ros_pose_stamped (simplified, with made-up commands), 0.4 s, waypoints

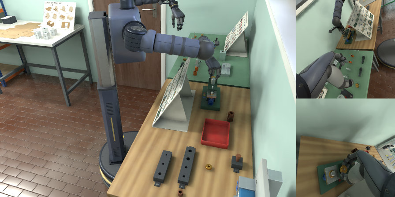R 539 -94 933, 0 0 -100, 39 -92 0, 20, tips 13 28 124, 24 63 125, 6 63 125, -10 43 56, -22 42 51. L 417 399 1093, 0 0 -100, -33 94 0, 57, tips 15 -11 124, 24 -82 125, 6 -83 126, -10 -40 66, -21 -40 59. Base. Camera -6 -1329 1672, 9 82 -56, 99 -13 -4
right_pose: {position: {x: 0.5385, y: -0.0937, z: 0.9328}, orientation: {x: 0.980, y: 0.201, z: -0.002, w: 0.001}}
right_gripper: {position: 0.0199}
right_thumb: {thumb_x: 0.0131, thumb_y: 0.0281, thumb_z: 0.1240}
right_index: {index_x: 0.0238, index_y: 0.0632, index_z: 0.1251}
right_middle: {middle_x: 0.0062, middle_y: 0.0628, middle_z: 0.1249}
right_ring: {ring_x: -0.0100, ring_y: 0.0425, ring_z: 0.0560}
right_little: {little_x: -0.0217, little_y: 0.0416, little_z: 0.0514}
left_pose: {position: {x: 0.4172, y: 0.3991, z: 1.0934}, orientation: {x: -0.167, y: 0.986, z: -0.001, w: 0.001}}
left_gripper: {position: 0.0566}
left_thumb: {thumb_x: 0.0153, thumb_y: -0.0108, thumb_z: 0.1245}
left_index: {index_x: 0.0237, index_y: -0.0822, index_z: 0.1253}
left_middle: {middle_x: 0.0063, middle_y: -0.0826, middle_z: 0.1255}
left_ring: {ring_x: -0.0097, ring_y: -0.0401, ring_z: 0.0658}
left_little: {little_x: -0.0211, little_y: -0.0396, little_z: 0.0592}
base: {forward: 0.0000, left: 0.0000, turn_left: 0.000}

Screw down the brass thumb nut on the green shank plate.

right_pose: {position: {x: 0.5402, y: -0.0946, z: 0.9336}, orientation: {x: 0.980, y: 0.200, z: -0.001, w: 0.002}}
right_gripper: {position: 0.0223}
right_thumb: {thumb_x: 0.0130, thumb_y: 0.0261, thumb_z: 0.1242}
right_index: {index_x: 0.0238, index_y: 0.0655, index_z: 0.1253}
right_middle: {middle_x: 0.0063, middle_y: 0.0650, middle_z: 0.1251}
right_ring: {ring_x: -0.0101, ring_y: 0.0428, ring_z: 0.0557}
right_little: {little_x: -0.0211, little_y: 0.0412, little_z: 0.0518}
left_pose: {position: {x: 0.4175, y: 0.3992, z: 1.0934}, orientation: {x: -0.168, y: 0.986, z: -0.001, w: 0.001}}
left_gripper: {position: 0.0564}
left_thumb: {thumb_x: 0.0153, thumb_y: -0.0111, thumb_z: 0.1245}
left_index: {index_x: 0.0237, index_y: -0.0824, index_z: 0.1253}
left_middle: {middle_x: 0.0062, middle_y: -0.0829, middle_z: 0.1255}
left_ring: {ring_x: -0.0098, ring_y: -0.0402, ring_z: 0.0654}
left_little: {little_x: -0.0209, little_y: -0.0396, little_z: 0.0593}
